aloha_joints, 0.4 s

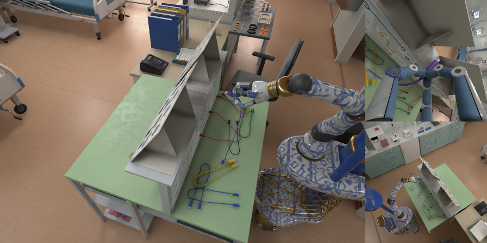R joints -101 24 -91 69 2 57 86, 553 228 539, 83 -8 -55, 20 -88 42, 0, tips 0 -8 133, 6 4 130, -6 7 134. Torso joints 468. Base. Camera 532 962 1185, 21 -62 -75, -95 -32 0
[-1.763, 0.413, -1.595, 1.207, 0.029, 1.000, 1.507, 0.00, 0.000, -0.008, 0.133, 0.006, 0.004, 0.130, -0.006, 0.007, 0.134, 0.468, 0.000, 0.000, 0.000]

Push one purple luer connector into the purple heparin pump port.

[-1.767, 0.368, -1.576, 1.151, 0.028, 1.021, 1.450, 0.02, 0.000, 0.006, 0.122, -0.007, -0.003, 0.119, 0.012, -0.007, 0.116, 0.468, 0.000, 0.000, 0.000]
